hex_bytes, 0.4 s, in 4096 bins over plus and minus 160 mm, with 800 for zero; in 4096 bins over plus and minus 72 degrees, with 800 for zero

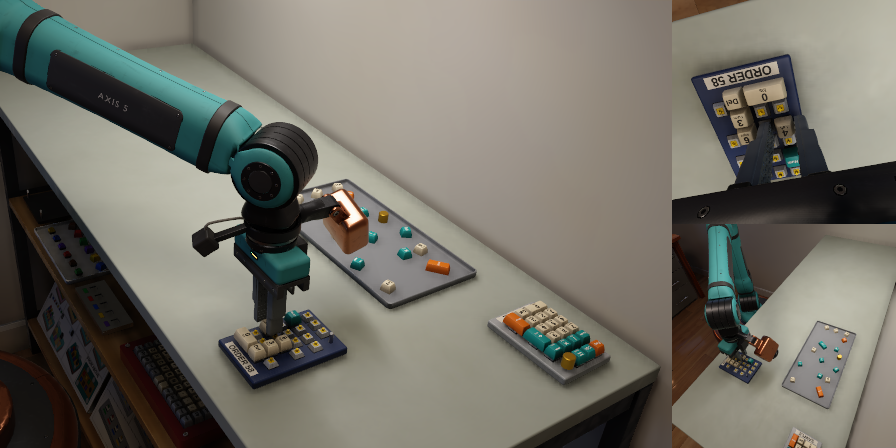R -38 619 796, 0 100 0, -57 0 82, 22. Camera 658, 4 51 86, 100 -8 0

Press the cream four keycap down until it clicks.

7F180277F800800800CD9
